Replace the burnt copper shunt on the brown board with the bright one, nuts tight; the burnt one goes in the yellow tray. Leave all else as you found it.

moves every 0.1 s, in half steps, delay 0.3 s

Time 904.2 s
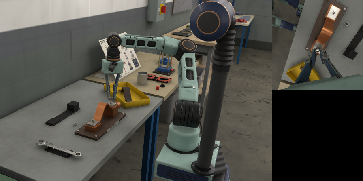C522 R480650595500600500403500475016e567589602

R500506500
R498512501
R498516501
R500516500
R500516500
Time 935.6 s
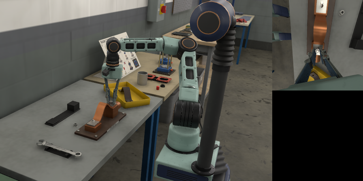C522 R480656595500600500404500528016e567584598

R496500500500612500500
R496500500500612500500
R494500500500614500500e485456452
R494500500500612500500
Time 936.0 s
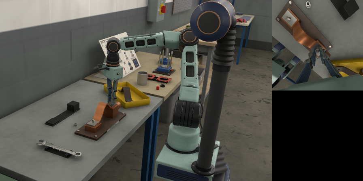C522 R480656595500600500447500585016e567576592

R494502502500612500500e481460452
R494502502502612499500
R494502502502612499500e476468451
R495502504502612499500
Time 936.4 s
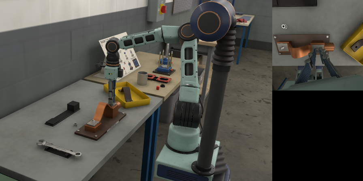C522 R480656595500600499528501596016e564567581

R495502504503612501500e477474453
R495502504504612499500
R496502506502612499500e478482461
R498502505502612499500
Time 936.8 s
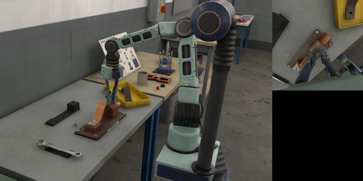C522 R480656595500600499594500534016e558558569

R498502505502614499500e481488469
R498502505504608499500
R500502504502586499500
R500502504502562499500
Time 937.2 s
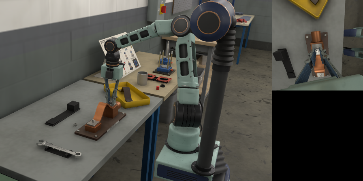C522 R479656595500600499592500462016e554555562

R500502504502542499500
R500502504502528499500e498500501
R501502504502514499500
hold
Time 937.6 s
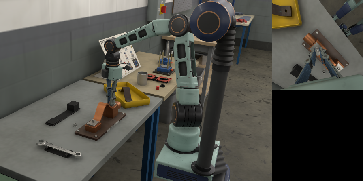C522 R479656595499600500557500418016e551554557

hold
R501502504500518500500
R501502504500534500500
R501502504501526497500
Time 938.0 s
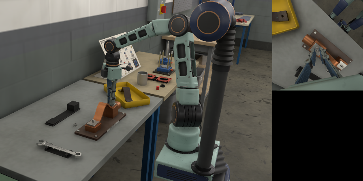C522 R479656595500600500549500413016e551553557

hold
R501502504500502500500
hold
hold
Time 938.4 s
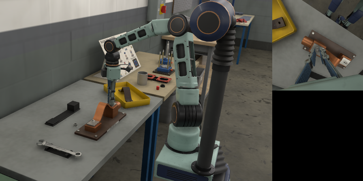C522 R479656595500600500533500406016e550553556

R501502502502518499500
R501502502502534499500
R501502502500526500500
R501502502500510500500
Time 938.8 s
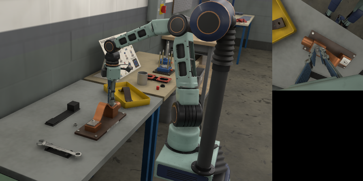C522 R479656595500600500528500404016e550553556

hold
hold
R501502502500518500500
R501502502499536498500
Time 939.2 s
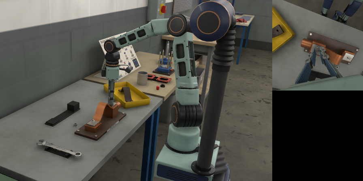C522 R479656595500600500516500401016e550553555

R501502502499526498500
R501502502500510500500
hold
hold
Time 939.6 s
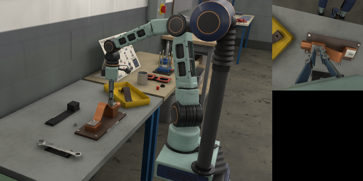C522 R479656595500600500499500400016e549553555

R501502502500518500500
R501502502500534500500e500500500
R501502502500526500500
hold
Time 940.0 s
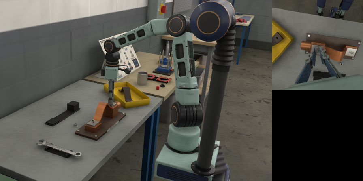C522 R479656595500600500493500400016e549553554

hold
R501502502500520500500
R501502502502536499500
R500502500502526499500
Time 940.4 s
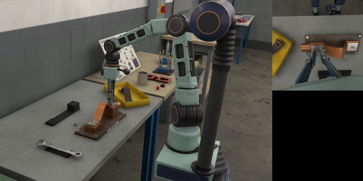C522 R479656595500600500481500402016e549553554

hold
hold
R502502499499508498500e493500494
R502502499499518498500e481498479
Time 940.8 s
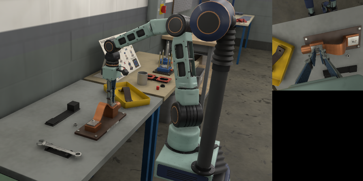C522 R479656595500600500464500407016e548552553

R502504499499520498500e472494466
R502504499499520498500e467496461
R502502499500516500500e475498469
hold
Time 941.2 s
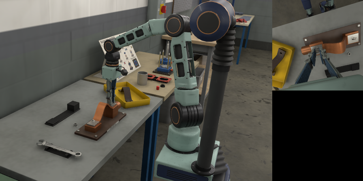C522 R479656595500600500457500410016e547552551

hold
hold
R500502500500500500514
R502502499500500500509
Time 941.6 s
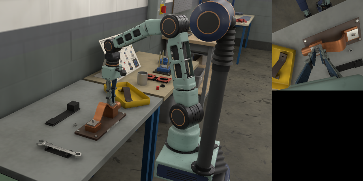C522 R479656595499600500449500414016e542551545

hold
hold
R497500499500474500500
R498500501500430500500
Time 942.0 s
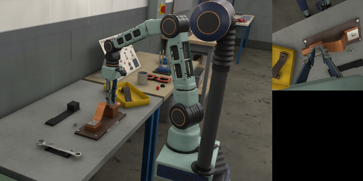C522 R480657595500600500449500414025e542551545

R500500500500400500500
R500500500500392500500
R500500500500388500500
R500500500500386500500
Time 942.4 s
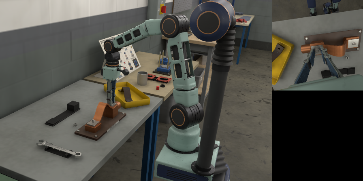C522 R479657595500600500490500401025e543551546

R500500500498388501500
R500500500498388501500
R500500500501388502500
R500500500501388502500
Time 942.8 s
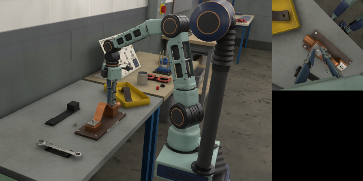C522 R479656595500600500559500419025e543552547

R500498500500388500500
R500500500500388500500e508502514
R500500500498390501500
R501500502498390501500
